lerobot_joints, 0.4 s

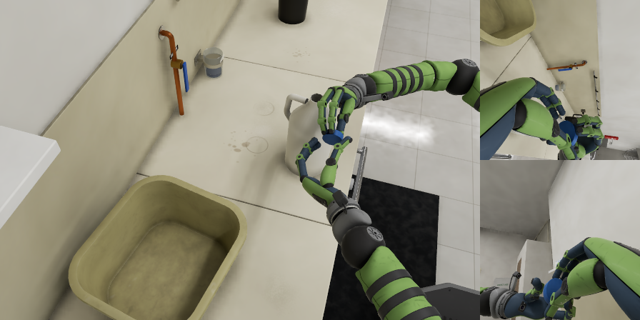R joints 47 78 89 96 25 25 -78, 659 -7 333, 0 98 -18, 50 15 85, 42, tips 14 8 146, 23 65 144, 6 65 144. L joints 44 51 74 106 -5 7 57, 660 19 330, 0 -98 17, -87 9 49, 59, tips 15 -4 146, 23 -77 144, 6 -77 144. Torso joints 474. Camera 652 682 1039, 19 -61 -77, -95 -31 0
{"right_j1.pos": 46.6, "right_j2.pos": 78.3, "right_j3.pos": 88.5, "right_j4.pos": 95.5, "right_j5.pos": 25.5, "right_j6.pos": 24.8, "right_j7.pos": -77.5, "right_grip.pos": 36, "right_thumb_x.pos": 14.1, "right_thumb_y.pos": 7.5, "right_thumb_z.pos": 146.3, "right_index_x.pos": 23.5, "right_index_y.pos": 65.2, "right_index_z.pos": 144.4, "right_middle_x.pos": 5.6, "right_middle_y.pos": 64.7, "right_middle_z.pos": 144.0, "left_j1.pos": 44.1, "left_j2.pos": 51.3, "left_j3.pos": 73.8, "left_j4.pos": 105.8, "left_j5.pos": -4.8, "left_j6.pos": 6.8, "left_j7.pos": 56.8, "left_grip.pos": 50, "left_thumb_x.pos": 15.4, "left_thumb_y.pos": -3.8, "left_thumb_z.pos": 145.8, "left_index_x.pos": 22.6, "left_index_y.pos": -77.5, "left_index_z.pos": 144.3, "left_middle_x.pos": 5.7, "left_middle_y.pos": -77.3, "left_middle_z.pos": 144.0, "t1.pos": 474.4}

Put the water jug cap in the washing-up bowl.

{"right_j1.pos": 46.6, "right_j2.pos": 78.3, "right_j3.pos": 88.5, "right_j4.pos": 95.5, "right_j5.pos": 25.5, "right_j6.pos": 24.8, "right_j7.pos": -77.5, "right_grip.pos": 23, "right_thumb_x.pos": 16.0, "right_thumb_y.pos": 23.6, "right_thumb_z.pos": 147.4, "right_index_x.pos": 21.9, "right_index_y.pos": 53.4, "right_index_z.pos": 140.9, "right_middle_x.pos": 5.7, "right_middle_y.pos": 57.8, "right_middle_z.pos": 141.5, "left_j1.pos": 42.6, "left_j2.pos": 51.0, "left_j3.pos": 72.9, "left_j4.pos": 105.7, "left_j5.pos": -4.3, "left_j6.pos": 5.8, "left_j7.pos": 57.1, "left_grip.pos": 37, "left_thumb_x.pos": 14.5, "left_thumb_y.pos": -11.2, "left_thumb_z.pos": 145.8, "left_index_x.pos": 23.4, "left_index_y.pos": -69.5, "left_index_z.pos": 143.5, "left_middle_x.pos": 5.7, "left_middle_y.pos": -70.6, "left_middle_z.pos": 143.9, "t1.pos": 474.3}
